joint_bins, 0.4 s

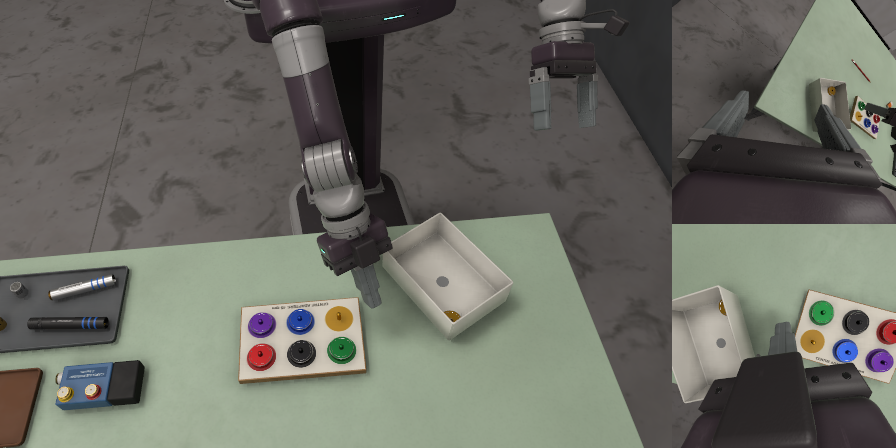R joints -6 62 12 60 20 17 -30, 686 -96 937, 48 16 -87, 32 -95 0, 0. L joints 21 -8 64 95 -54 -25 -122, 493 276 1048, 72 -8 -69, 19 -93 32, 94. Torso joints 787. Camera 1090 -192 1669, -60 7 -79, 18 98 -5

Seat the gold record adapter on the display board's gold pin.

101 153 109 102 99 139 170 0 128 128 128 128 128 128 128 255 128
